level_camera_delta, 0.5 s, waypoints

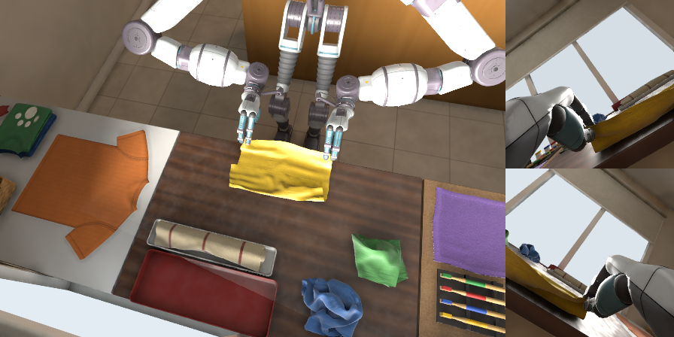R -87 977 608, -20 64 -74, -16 -77 -62, 0, tips 21 50 154, 30 63 155, 6 59 154. L 200 975 533, -19 64 -74, 17 77 62, 0, tips 21 -54 151, 29 -70 155, 6 -66 152. Base. Camera 1812, -6 89 45, 100 7 0

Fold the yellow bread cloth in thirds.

R486439448523498494500t505531487i499478490m501492496 L487440448522503494500t504478490i500520492m500504498 B500500500
